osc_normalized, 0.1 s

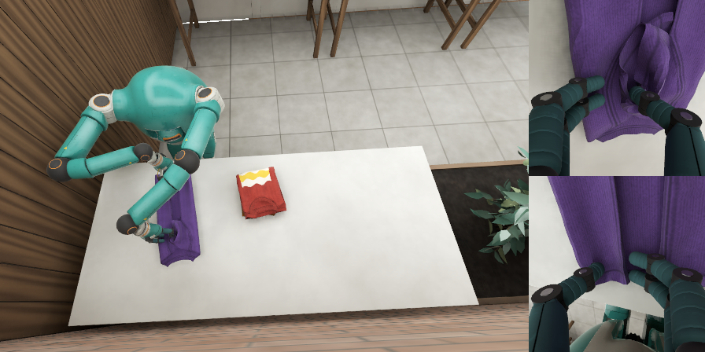R 316 35 828, -3 28 -96, 7 -96 -28, 27, tips 0 -23 146, 12 22 146, -12 21 147. L 622 18 838, -3 21 -98, -17 96 21, 27, tips 0 23 146, 12 -22 147, -12 -21 147. Base. Camera 899 471 1963, -43 -2 -90, 4 100 -4

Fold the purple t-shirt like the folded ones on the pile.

[0.004, -0.018, 0.002, -0.007, -0.004, 0.000, 0.56, 0.000, 0.000, 0.000, 0.000, 0.000, 0.000, 0.000, 0.000, 0.000, 0.000, -0.013, -0.002, -0.048, -0.010, 0.000, 0.56, 0.000, 0.000, 0.000, 0.000, 0.000, 0.000, 0.000, 0.000, 0.000, 0.000, 0.000, 0.000]
